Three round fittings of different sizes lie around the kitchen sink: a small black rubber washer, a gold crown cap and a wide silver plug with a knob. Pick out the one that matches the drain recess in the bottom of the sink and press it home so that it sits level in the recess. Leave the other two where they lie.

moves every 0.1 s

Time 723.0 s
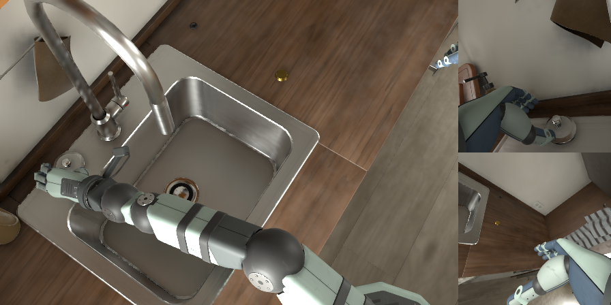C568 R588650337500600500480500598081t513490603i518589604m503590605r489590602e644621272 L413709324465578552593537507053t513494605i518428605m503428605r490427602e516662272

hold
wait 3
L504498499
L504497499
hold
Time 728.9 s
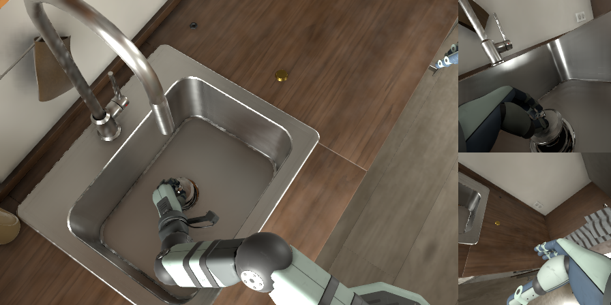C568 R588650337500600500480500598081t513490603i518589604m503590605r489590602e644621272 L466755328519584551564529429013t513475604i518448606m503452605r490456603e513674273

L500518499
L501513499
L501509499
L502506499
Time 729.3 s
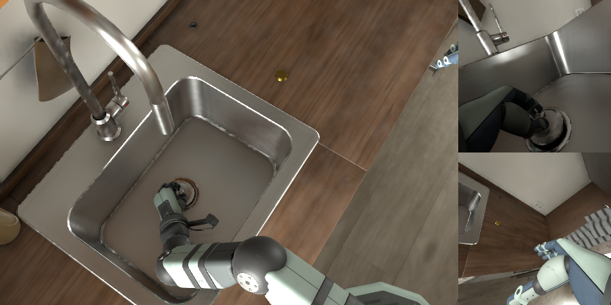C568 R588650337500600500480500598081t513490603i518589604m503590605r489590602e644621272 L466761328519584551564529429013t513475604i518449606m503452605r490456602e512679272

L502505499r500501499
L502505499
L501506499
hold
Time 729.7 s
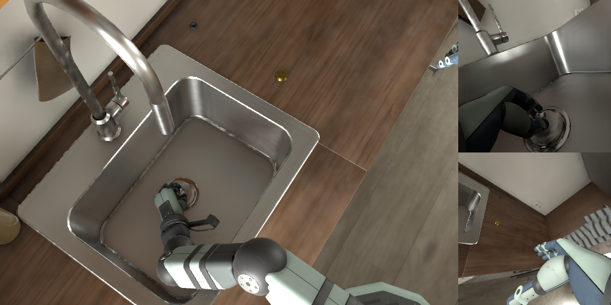C568 R588650337500600500480500598081t513490603i518589604m503590605r489590602e643621272 L466762328518583552564531429013t513476604i518449605m503452604r490456601e512681272

hold
L501503498t501486496i499508497m501503499
L501500498t500495499i500503499m500501500
L501499498t500501500i500499500m500499500r500499500
L501498499
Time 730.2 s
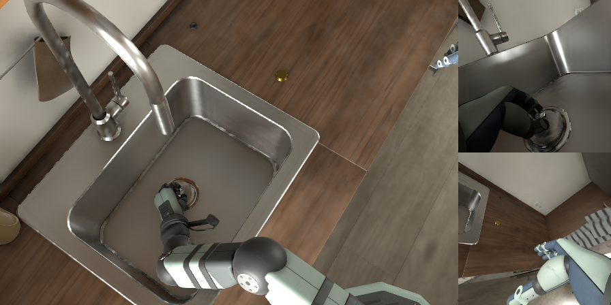C568 R588650337500600500480500598081t513490603i518589604m503590605r489590602e643621272 L466762328518584552564530429015t513477605i518448606m503452605r490456601e512680272

L502497499i500499500m500499500r500498500
L502495499t500501500i500499500m500499500r500498500
L502493499t500503500i500497500m500497500r500496500
L501490499t500506500i500493500m500490500r500492500
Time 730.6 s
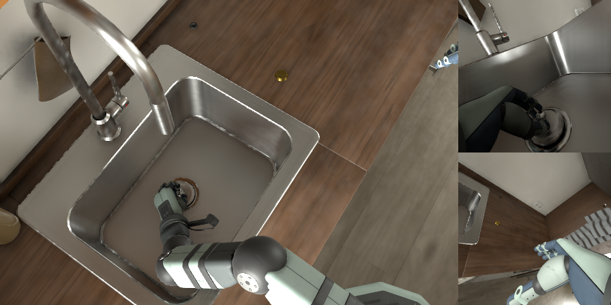C568 R588650337500600500480500598081t513490603i518589604m503590605r489590602e644621272 L466760328518584552564530429018t513479605i518446606m503450605r490454601e512679272

L501482498t500509499i500492499m500488500r500486501e503489502
L502473495t500505500i499494500e505480502
L503461492t500501500r500491501e506470500
L503451488t500498500r500495500e507464497
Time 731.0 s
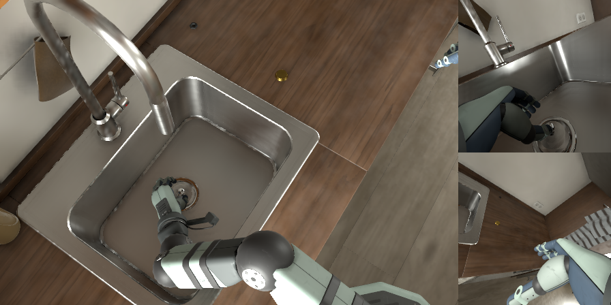C568 R588650337500600500480500598081t513490603i518589604m503590605r489590602e643621272 L466749326518584552564529429035t513486604i518438605m503438605r490440602e514670273

L503448482
L504450478
L504451476
L504453476
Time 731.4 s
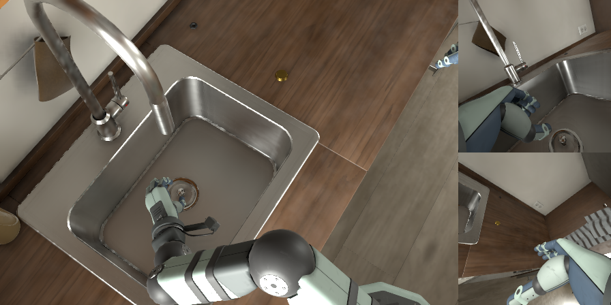C568 R588650337500600500480500598081t513490603i518589604m503590605r489590602e643622272 L468728318518584552564530429033t513484604i517438606m503438605r490437602e518653269

L503459478e506471482
L503468483e504476482
L502482490
hold
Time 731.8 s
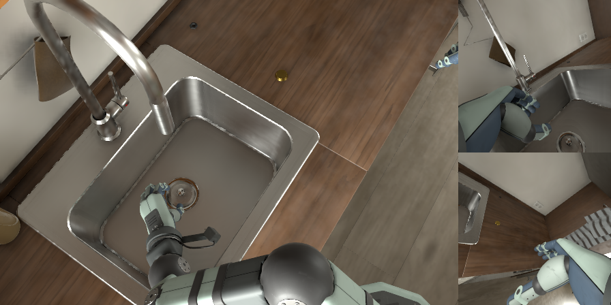C568 R588650337500600500480500598081t513490603i518589604m503590605r489590602e643622272 L468714310518584552564530429033t513484604i517438606m503438605r490437602e521642263

L501499500
hold
hold
hold
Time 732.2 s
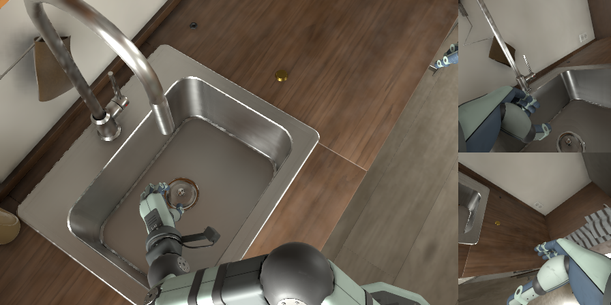C568 R588650337500600500480500598081t513490603i518589604m503590605r489590602e643622272 L468714311518584551564529429033t513484604i517438606m503438605r490437602e521642263

hold
hold
hold
hold
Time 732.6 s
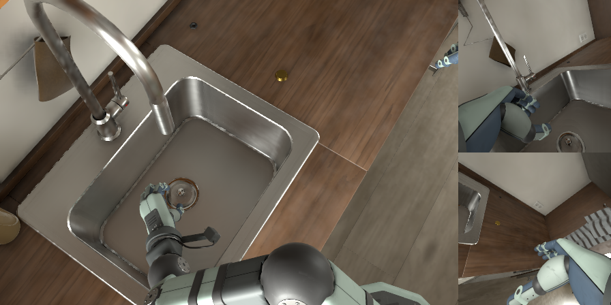C568 R588650337500600500480500598081t513490603i518589604m503590605r489590602e643622272 L468714310518584552564529429033t513484604i517438606m503438605r490437602e521642263

hold
hold
hold
hold
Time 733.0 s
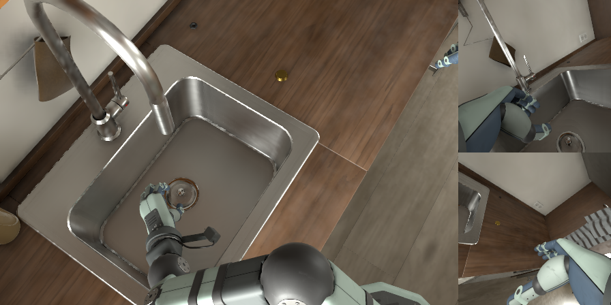C568 R588650337500600500480500598081t513490603i518589604m503590605r489590602e643622272 L468714310518584552564529429033t513484604i517438606m503438605r490437602e521642263

done
